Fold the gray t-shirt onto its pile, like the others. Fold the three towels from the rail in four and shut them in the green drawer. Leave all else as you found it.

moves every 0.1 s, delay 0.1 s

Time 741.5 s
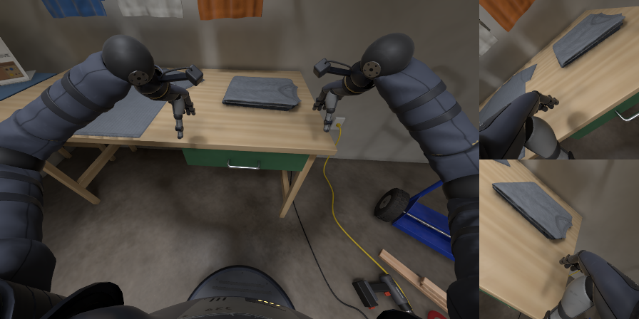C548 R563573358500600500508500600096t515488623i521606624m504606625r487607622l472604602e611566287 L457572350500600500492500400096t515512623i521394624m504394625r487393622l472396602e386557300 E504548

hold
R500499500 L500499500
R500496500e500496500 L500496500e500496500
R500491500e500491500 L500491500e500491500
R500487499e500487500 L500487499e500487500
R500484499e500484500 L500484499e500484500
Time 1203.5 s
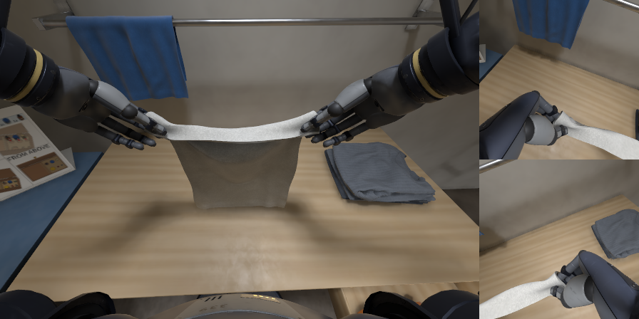C549 R529546308428570503548546575000t516539624i522551626m503547626r488547621l472549610e624531270 L460546307571571505551454427000t516460625i523448626m507451626r487453622l472451609e367531266 E500549

hold
hold
R500508509499500499500 L500508510499500499500
R501516519498500499500 L500516520
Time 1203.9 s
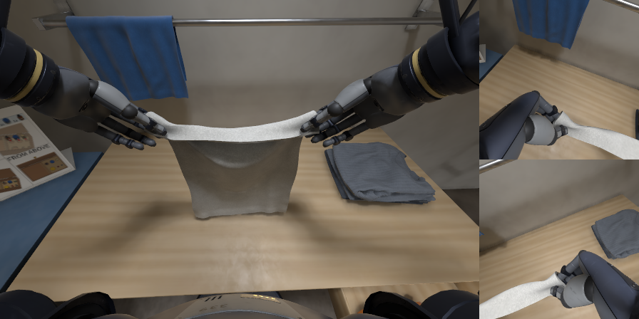C549 R529546308428570503548546575000t516539624i522551626m503547626r488547621l472549610e624531270 L460545307570571505551454427000t516460625i523448626m507451626r487453622l472451609e367531266 E500549

R500519522 L500519523
R500519520499501500500 L500519521499500500500
R500518517499501500500 L500518518498500500500
R500518516499500500500 L499518516
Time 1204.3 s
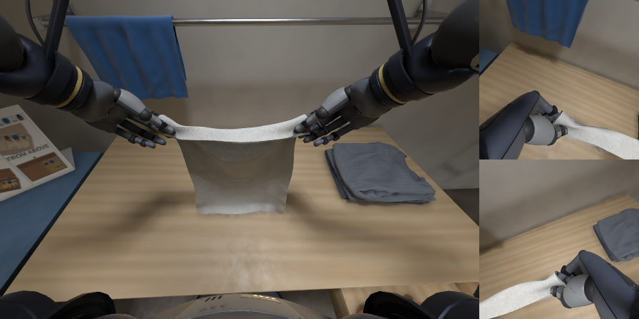C549 R529553316429570502549547573000t516539624i522551626m503547626r488547621l472549610e623534272 L460553315571570504550453428000t516460625i523448626m507451626r487453622l472451609e368534268 E500549

R500518517 L499518516
R500518517499500500500 L499518517499499500500
R500518517 L500517517
R500517517499501499500 L500518517499500500500
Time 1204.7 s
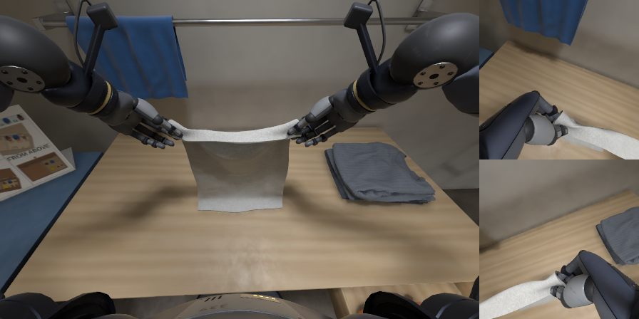C549 R529561324429570500548549573000t516539624i522551626m503547626r488547621l472549610e623538275 L460561323571570502550451429000t516460625i524448626m507451626r487453622l472451609e368537271 E500549

R500517516 L500517516
R500517516499500500500 L499517516499499500500
R500517517 L499517516
R500516516 L500517517499500500500
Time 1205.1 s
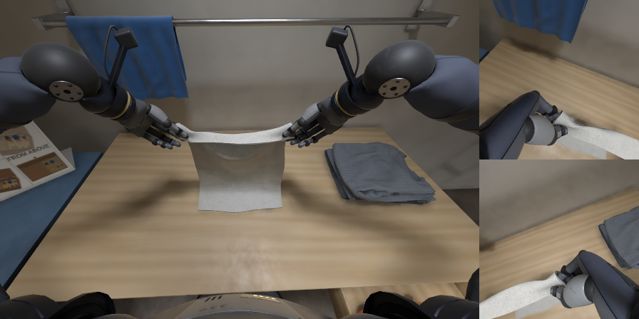C549 R529569331429571499549549572000t516539624i522551626m503547626r488547621l472549610e621541278 L460569330571570501551450430000t516460625i524448626m507451626r487453622l472451609e369540274 E500549

R500516516499501500500 L500516516
R500516516 L499516516
R500516516 L499516516499500500500
R500515515499500500500e496504506 L499515515
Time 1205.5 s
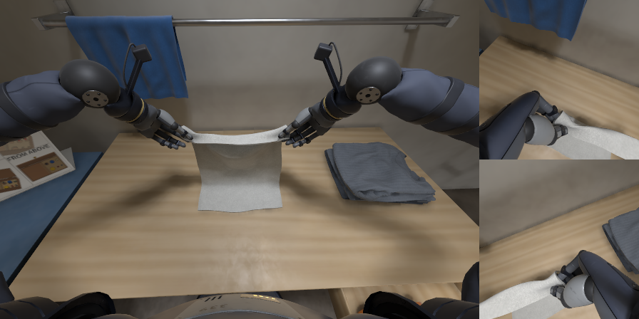C549 R529576339429571498549551571000t516539624i522551626m503547626r488547621l472549610e620544281 L460576337571570501550449430000t516460625i524448626m507451626r487453622l472451609e370543277 E500549

R500515515e494502507 L500515515
R499515515 L500514515e505501507
R499514515499500500500 L500514515499499500500
R500514515 L499513515
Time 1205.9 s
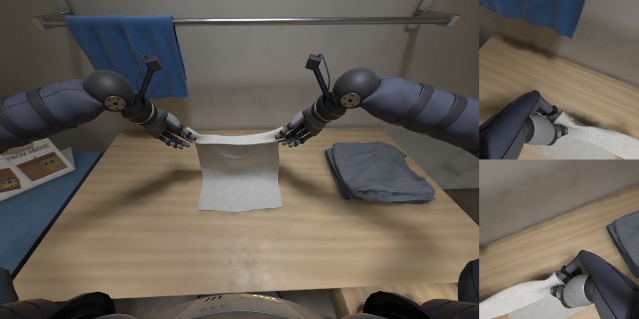C549 R529583345429571497549551571000t516539624i522551626m503547626r488547621l472549610e618546284 L460583344571570500550448431000t516460625i524448626m507451626r487453622l472451609e372545280 E500549

R501513514 L499514514499500500500
R500513514 L500513514
R500512514499501500500 L500513513499500500500
R500513513 L500512513
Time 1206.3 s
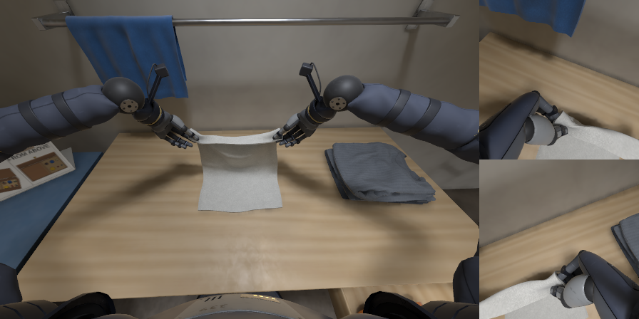C549 R529589352429571496548552570000t516539624i522551626m503547625r488547621l472549610e616548287 L460589351571570499550447432000t516460625i524448626m507451626r487453622l472451609e375547284 E500549

R500512513 L500512513
R500511513500500500500 L499512513
R500511512499500500500 L499511513499500500500
R500511512 L500511512
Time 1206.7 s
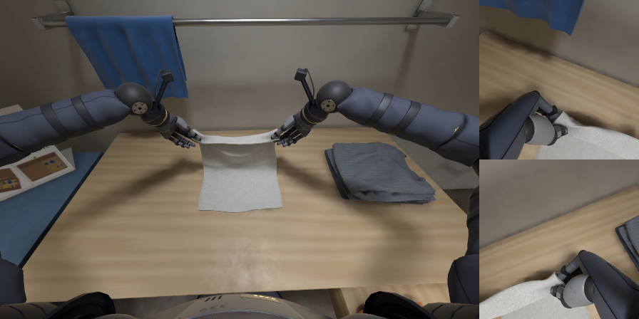C549 R529594358429571496549553569000t516539624i522551626m503547625r488547621l472549610e613551290 L460594357571570498550447432000t516460625i524448626m507451626r487453622l472451609e377549287 E500549

R500511512 L500510512
R499510511 L500510511
R500509510499500500500 L500510510499499500500
R500509510 L499509510
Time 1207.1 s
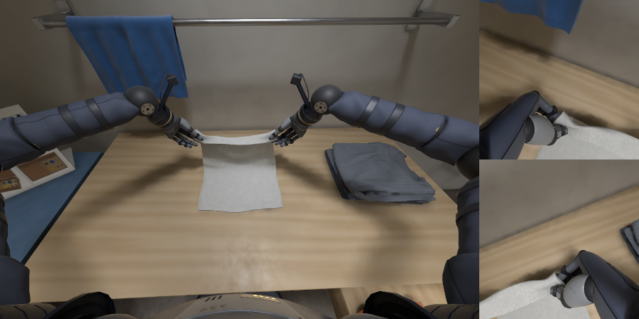C549 R529599363429571495549554569000t516539624i522551626m503547625r488547621l472549610e610553293 L460599362571570497550446432000t516460625i524448626m507451626r487453622l472451609e379551290 E500549

R500509510 L499509510
R500508510 L500508509
R500505506 L500505506
hold
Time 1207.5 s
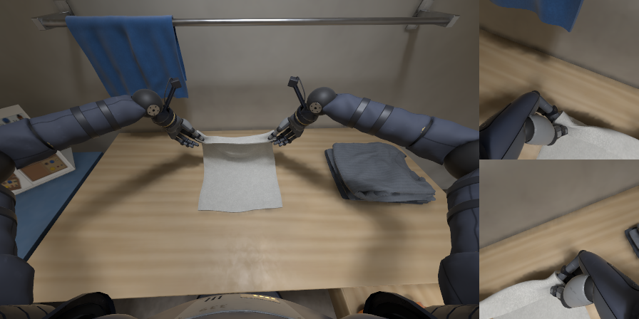C549 R529603367429571494549554568000t516539624i522551626m503547625r488547621l472549610e608555295 L459603366571570497551445433000t516460625i524448626m507451626r487453622l472451609e382553292 E500549

hold
hold
hold
hold
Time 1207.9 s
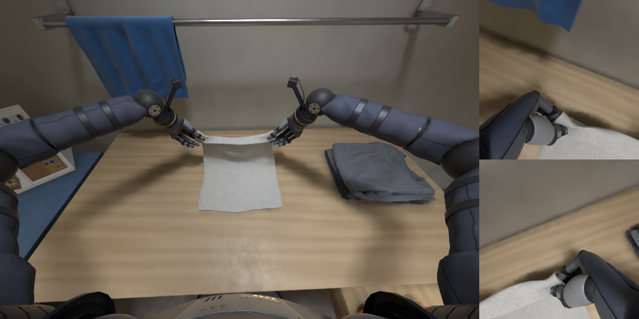C549 R529604368429571495549554569000t516539624i522551626m503547625r488547621l472549610e608555295 L459603367571570497551445433000t516460625i524448626m507451626r487453622l472451609e382553293 E500549

R501501496499500500500 L500502495499500500500
R501503491498500500500e504496497 L500503490498500500500
R502505488498500500500e504497496 L501505488498500500500e496497498
R502505488498500500500 L501505488498500500500
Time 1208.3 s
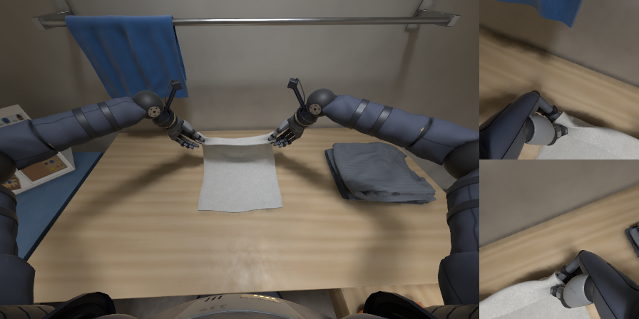C549 R529604366429570493549555568000t516539624i522551626m503547625r488547621l472549610e608554295 L459604365571570496551445434000t516460625i524448626m507451626r487453622l472451609e381553292 E500549

R502506487497500500500 L501505487497500500500
R503508486497500500500 L500508485496500500500
R502507486497500500500 L500507485497500500500
R502507485497500500500 L501508484497501500500
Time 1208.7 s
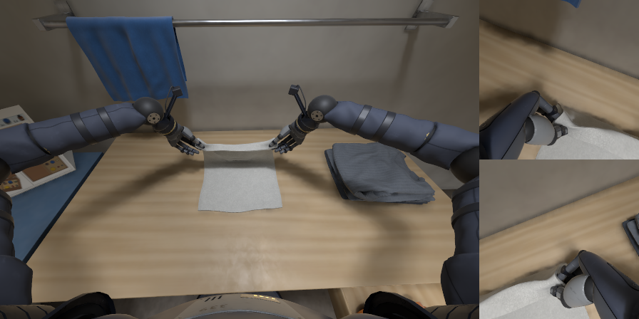C549 R530607360429570491549558566000t516539624i522551626m503547625r488547621l472549610e611556292 L460607359571570493551442437000t516460625i524448626m507451626r487453622l472451609e380554290 E500549

R502508484497499500500 L501509484497500500500
R502509483496499500500 L501509484497500500500
R503510484496500500500 L501509483497500500500
R502510483496500500500 L501510483496500500500
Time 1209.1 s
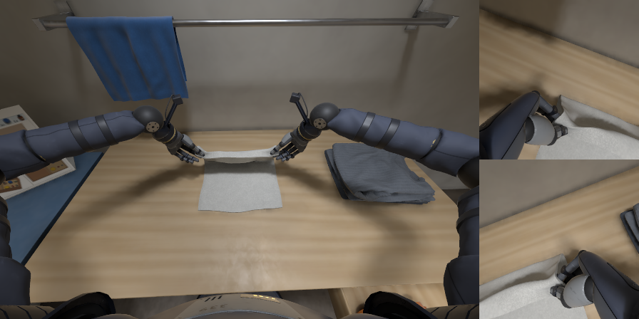C549 R531611353429570487548561563000t517539624i522551626m503547625r488547621l472549610e613557290 L460611352571569490551439439000t516460625i524448626m507451626r487453622l472451609e378555288 E500549

R502510483496500500500 L501511482496500500500
R503511483497500499500 L501511482496500500500
R503511483497499499500 L501511482496500500500
R502511483496499500500 L501511482496500500500
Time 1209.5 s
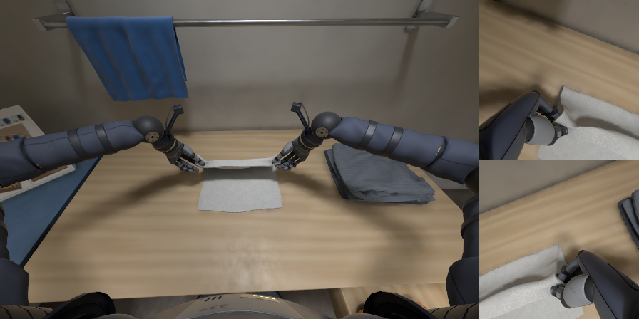C549 R532616346430569484549564560000t517539624i522551626m503547625r488547621l472549610e616559287 L461616344571569487551436442000t516460625i524448626m507451626r487453622l472451609e376557286 E500549

R502512482496500500500 L500512483496500500500
R502513483496500500500 L500513483496500500500e498501497
R502512484496500500500e503501496 L501513483496500500500
R502512484496500500500e503501496 L501512484496500500500
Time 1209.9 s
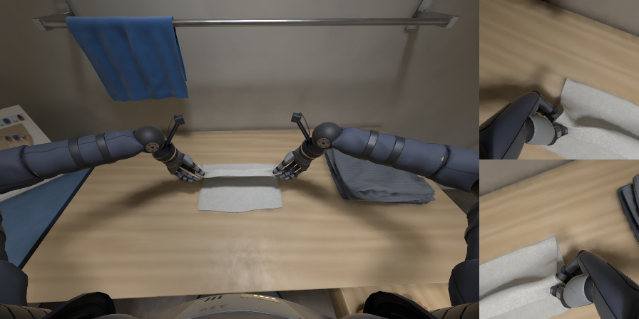C549 R532621338430568479548567556000t517539624i522551626m503546625r488547621l472549610e618561284 L461621336571568483551433446000t516460625i524448626m507451626r487453622l472451609e375558284 E500549

R502512484496500500500e503501496 L500512484496500500500
R502513484496500500500e502504496 L500512484496500500500
R502513485496500500500 L501513485496500500500
R502513486496500499500 L501513486496500500500
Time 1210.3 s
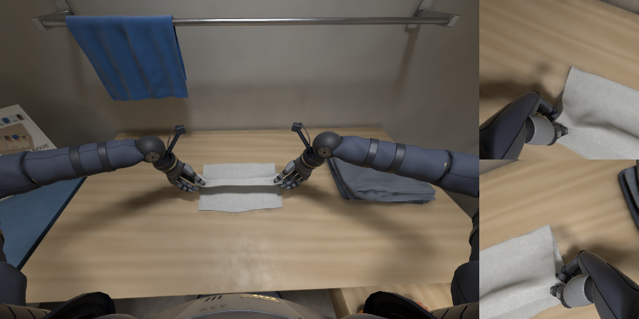C549 R533626331430567475548570552000t517539624i522551626m503546625r488547621l472549610e619561282 L461626329571567479551430450000t516460625i524448626m507451626r487453622l472451609e374559283 E500549

R502512487496500499500 L500512486497500500500
R501512487496500500500 L500512487497500500500
R501511487497500500500 L500512488497500500500
R502511488497500500500 L500511488497500500500
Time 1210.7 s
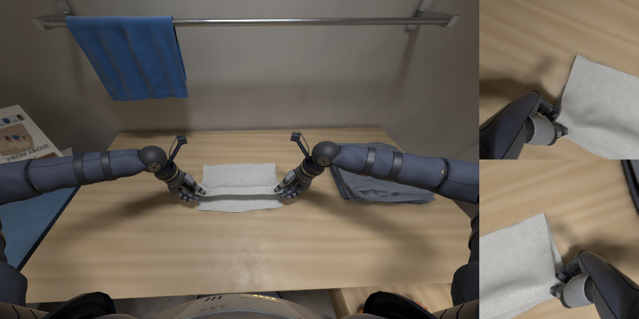C549 R533632325430565471549573548000t517539624i522551626m503546625r488547621l472549610e620563281 L462632323572566476551427454000t516460625i524448626m507451626r487453622l472451609e374562282 E500549

R502511489497500500500 L500510489497500500500
R501510490497500500500 L500510490497500500500
R501509491 L500509491497500500500
R501508493498500500500 L500508492
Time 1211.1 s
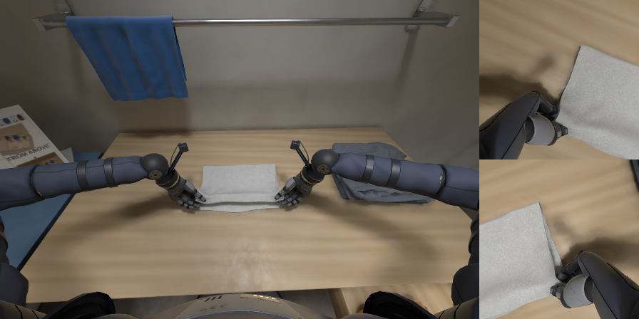C549 R534636320430564469549575545000t517539624i522551626m503546625r488547621l472549610e620565280 L462636318572564473551425457000t516460625i524448626m507451626r487453622l472451609e373564281 E500549

R501504496 L500504495499500500500
L500501498
hold
hold
hold
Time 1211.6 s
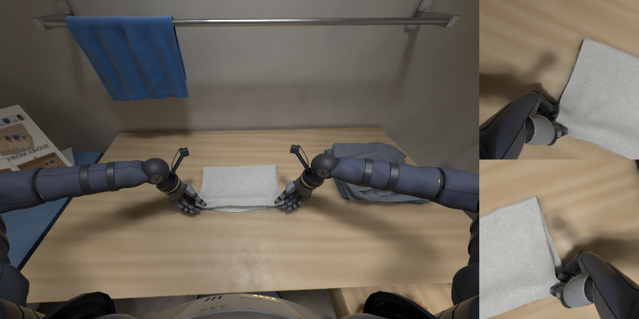C549 R534639318430563468549576543000t517539624i522551626m503546625r488547621l472549610e620566279 L462639316572564472551424459000t516460625i524448626m507451626r487453622l472451609e373565281 E500549

Lt503465483i496519491
R500500500t501522490i497487494m502497497r499504501l499505500 Lt502475488i496512494m498505495r500496500l499496500
Rt499504497i498502498m501508499r499510501l498514501 Lt500495496i498497499m498494499r500488500l498487501
Rt498491500i499511500m500513500r500516500l500517500 Lt500510499i499494498m498489500r499484500l500486500
Rt499488501i501513500m501516500l501514500 Lt500513500i500490499m500485500r500488500l501486500
Rt499488501i501511499m501514500r500509500l502505499 Lt500514501i500490499m500487500r500492500l502494499
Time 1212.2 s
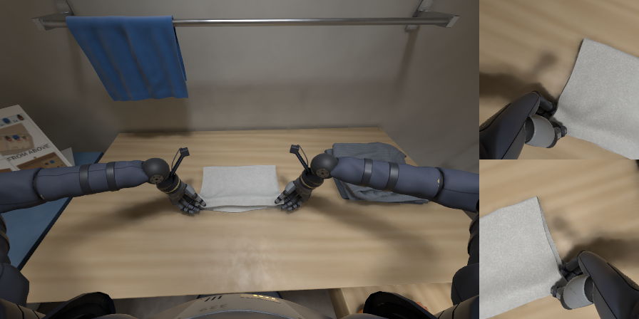C549 R534639318430563468548576543001t516539623i521556626m504553625r487555622l471560610e620566279 L462639316572564472551424459001t515460624i521443626m504446625r487443622l471441610e374565281 E500549

Rt500494500i500504499m501507500r500504500l501502499 Lt500507500i500493500m500494499r501496500l501496499
Rt500499500m500502500 Lt500501500i500499500m500499500
Ll500499500
Rm500499500l500501500 L501500500
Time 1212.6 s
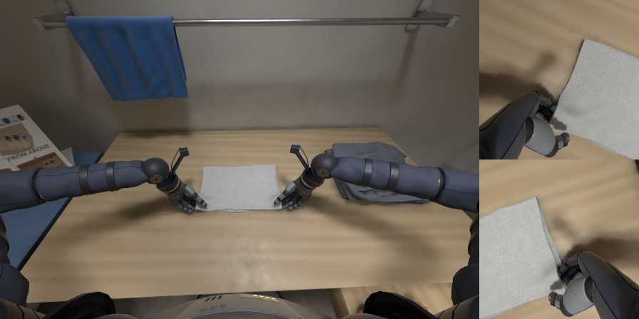C549 R534639318430563468549576543022t515528624i521565625m504565625r488564622l472566609e620566279 L462639316572564472551424459021t515472624i521435625m504435625r488435622l473433609e373565281 E500549

R499500500t500501500
hold
hold
L501500500
R499500500
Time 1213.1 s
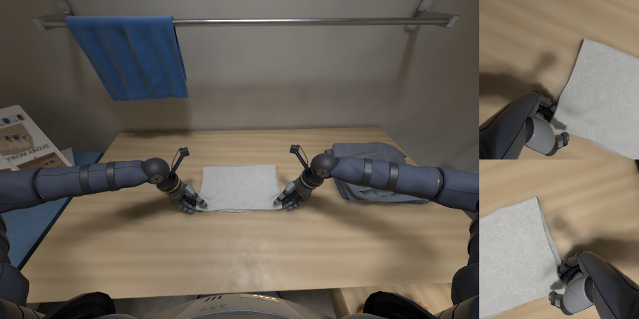C549 R534639318430563468549576543020t515529624i521565625m504564625r488565622l472567609e620566280 L462639316572564472551424459021t515471624i521436625m504435625r488435622l473433609e374565281 E500549

hold
hold
L501500500
hold
R499500500
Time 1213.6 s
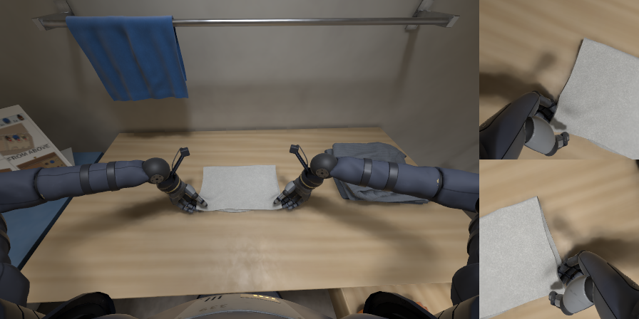C549 R534639318430563468549576543020t515529624i521565625m504564625r488565622l472567609e620566280 L463639316572564472551424459021t515471624i521436625m504435625r488435622l473433609e374565281 E500549

hold
hold
hold
R505499499 L496500499
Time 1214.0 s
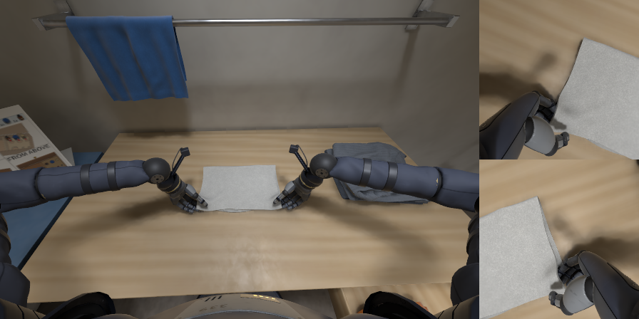C549 R533639318430563468549576543020t515529624i521565625m504564625r488565622l472567609e620566280 L463639316572564472551424459021t515471624i521436625m504436625r488435622l473433609e374565282 E500549

R509499498 L491499498
R512498498 L488499498
R513498498 L487498498
R513497499 L487497498
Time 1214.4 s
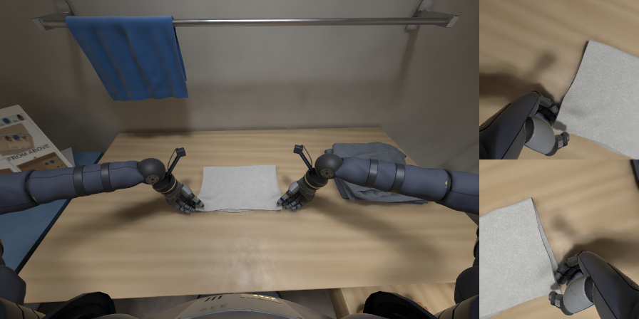C549 R537638317430563468549576543020t515529624i521565625m504564625r488565622l472567609e622566277 L459638315572564472551424459021t515471624i521436625m504435625r488435622l473433609e372564279 E500549

R514496499 L487496499
R513495500 L487495499
R512493500 L487493499
R512491500 L488491499e494491491
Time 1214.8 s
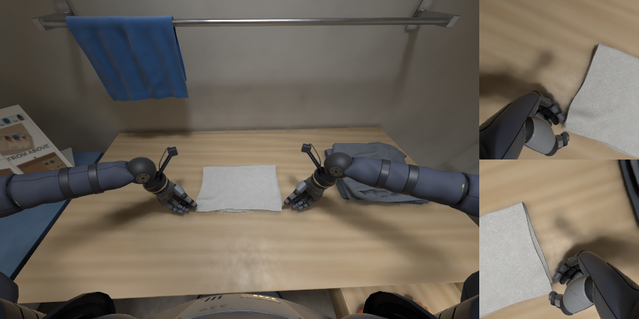C549 R543636317430563468549576543020t515529624i521565625m504564625r488565622l472567609e625564273 L453636315572564472551424459021t515471624i521436625m504435625r488435622l473433609e369563274 E500549

R511489500e505490493 L489489499
R509488499e505490493 L491488499
R508487500e504494493 L492488500
R507488500 L493488500
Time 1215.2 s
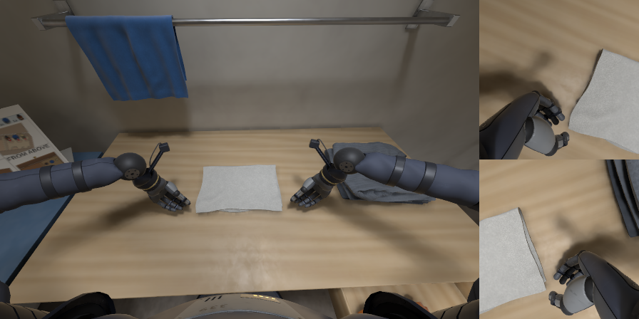C549 R548631317430563468549576543020t515529624i521565625m504564625r488565622l472567609e627560269 L449631314572564472551424459021t515471624i521436625m504435625r488435622l473433609e366559270 E500549

R505490500 L495490500
R502494500 L498494500
R501498500 L499498500
hold
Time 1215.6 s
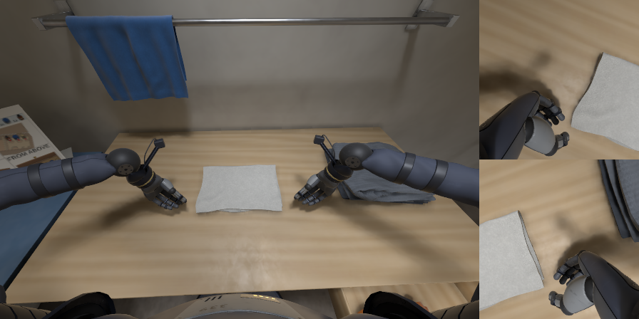C549 R549628317430563468549576543020t515529624i521565625m504564625r488565622l472567609e628559267 L447628314572564472551424459021t515471624i521436625m504435625r488435622l473433609e365558268 E500549

hold
R498499500501496499500t500495500i500505500m500505500r500506500l500505500 L501498504501503501500t500504500i500495500m500495500r500495500l500495500
R497497501503493497500t500486500i500513500m500514500r500510500l500514500 L502496509502507502500t500513500i500487500m500487500r500487500l500487500
R496496501504492497500t500481500i500519500m500518500r500517500l500516500 L503496512503508503500t500519500i500481500m500483500r500487500l500483500
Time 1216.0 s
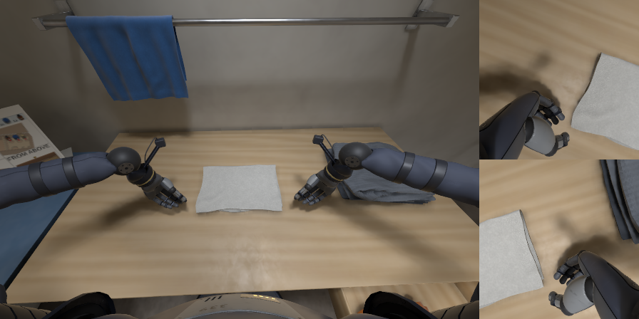C549 R549627317432565466548575546025t515527624i521567625m504567625r488567622l472569609e628559268 L447627316570565470550425456025t515473624i521433625m504433625r488432622l473431609e365558268 E500549

R496495501503492497500m500515500r500515500l501512500 L503496511503509504500m500485500r500488500
R496495500503491496500i500508500 L504495511504509504500r500491500
R495496500504490496500l500503500 L504495512504509504500l500496500
R494496500504490496500l500503500 L504495512504510504500
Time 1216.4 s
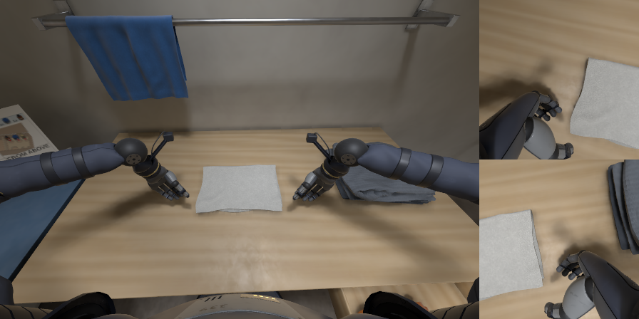C549 R548626317441570461545569556059t515510624i521584625m504584625r487584622l473584609e627558270 L448626320562570465548431446059t515490624i521416625m504416625r488417622l473416609e368557274 E500549

R495495501504490496500r500501500 L504496513504511504500
R494495501504490496500l500501500 L505496513504511504500
R493496500504489496500 L506495513504511504500
R493496500504488496500 L506495513504511505500
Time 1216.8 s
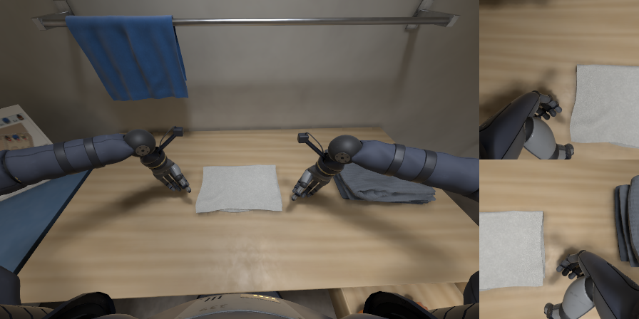C549 R546624317451576457540563567060t515509624i521584625m504584625r487585622l473587609e625558274 L450624326551576459542437435060t515491624i521416625m504416625r488416622l472413609e371556280 E500549

R493496500505488496500 L506495513504512505500
R493496500505488495500 L507496513504512505500
R492496500505488495500 L507496513505512505500
R491496500505487495500 L508496513505513505500e511492514
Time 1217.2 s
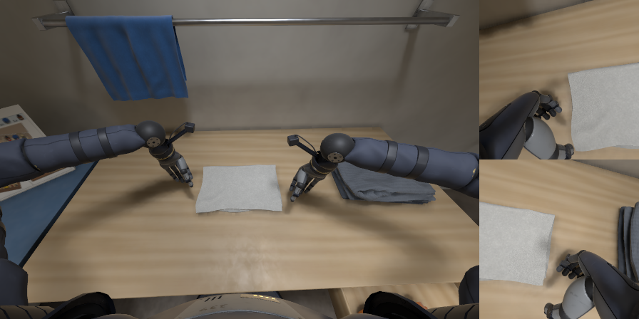C549 R543622317465582455530555578060t515509624i521584625m504584625r487585622l473587609e622557278 L452622331538582456534444424060t515491624i521416625m504416625r488416622l472413609e376555286 E500549

R491496500505487495500 L508496512505514505500
R491497500505487495500e490494513 L509497512505514506500
R490497499505486495500 L509497512505513506500
R490498499505486495500 L509498511505514505500
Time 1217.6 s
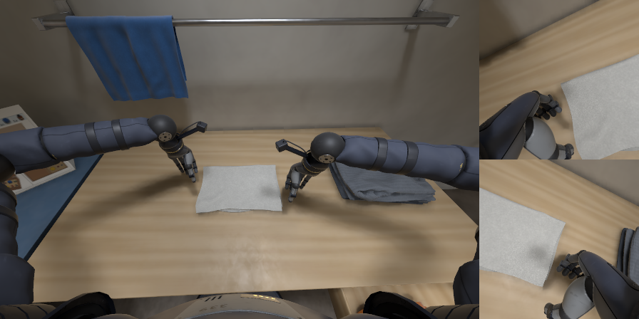C549 R540621317481588456518547586060t515509624i521584625m504584625r487585622l473587609e619556283 L455621337521588457521452415060t515491624i521416625m504416625r488416622l472413609e382553292 E500549

R489498499506486495500 L509498510506514505500
R489498500506486495500 L509498510506514506500
R489499499505486495500 L510499509505515506500
R489500499505485498500 L510499509505515502500
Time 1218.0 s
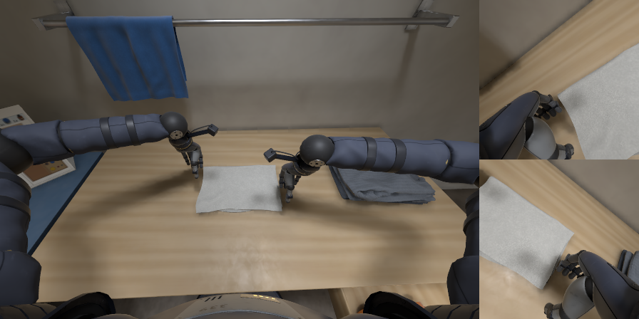C549 R536621317497592461502539592060t515509624i521584625m504584625r487585622l473587609e614555289 L458621342505592461505461408060t515491624i521416625m504416625r488416622l472413609e387552297 E500549

R489500499504484501500 L510499509505516498500
R489500499503485502500 L511500508504516497500
R488501499503485503500 L512501508503516497500
R487501500504484503500 L512501509503516497500
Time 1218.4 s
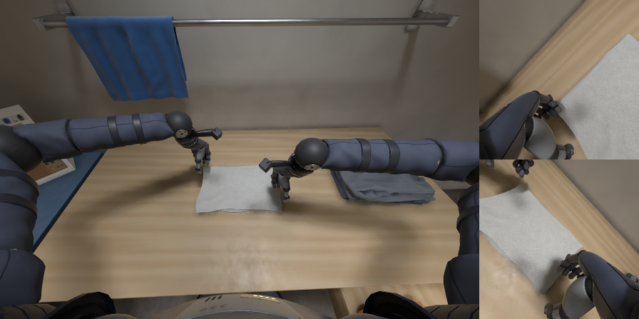C549 R531621317505594467480533592060t515509624i521584625m504584625r487585622l473587609e612555291 L463621346497594467482467407060t515491624i521416625m504416625r488416622l472413609e390552300 E500549

R487501500504484503500e499499502 L512501509504516497500
R487501499503485503500e497498503 L513501508504517497500
R486501499503485503500 L514501508504517497500
R486502500504485503500 L514502507504516497500
